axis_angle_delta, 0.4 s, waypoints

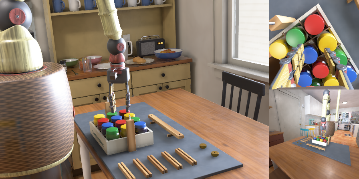R 405 163 144, -2 1 -100, 93 -36 -2, 50. Camera 224 -1235 608, 17 95 -26, 98 -20 -7

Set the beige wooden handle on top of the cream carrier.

position: 14.6 -5.4 -0.1; rotation: -0.01 -0.02 1.00 18.4
